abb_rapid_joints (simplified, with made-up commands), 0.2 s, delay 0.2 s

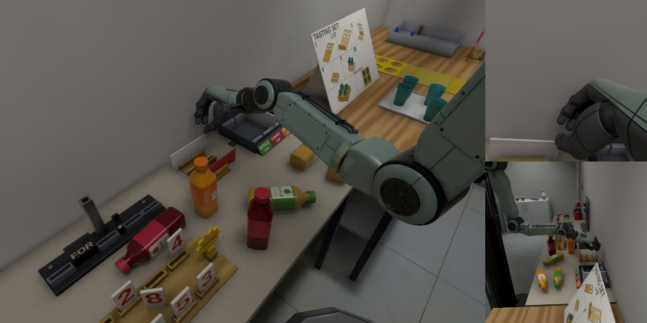R joints 6 4 89 19 -37 3, 683 21 111, 35 31 -88, 93 -22 29, 15, tips 20 39 148, 31 73 150, 8 74 150, -14 49 80. Torso joints 780. Base. Camera 86 388 606, 56 -48 -68, -64 -77 2
MoveAbsJ [5.7,3.9,89.0,19.0,-37.1,2.7], v10, fine, tool0;
g_MoveTo 15.3;
Set_thumb [19.5,38.9,148.1];
Set_index [31.1,73.1,150.2];
Set_middle [8.3,73.5,149.5];
Set_ring [-13.7,48.6,79.9];
Set_torso [779.5];
Set_base [0.0,0.0,0.0];

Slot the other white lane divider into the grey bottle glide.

MoveAbsJ [6.1,6.4,83.8,41.9,-40.7,-25.5], v500, fine, tool0;
g_MoveTo 15.8;
Set_thumb [19.4,38.7,148.1];
Set_index [31.0,73.0,150.2];
Set_middle [8.2,73.4,149.4];
Set_ring [-13.9,48.5,79.3];
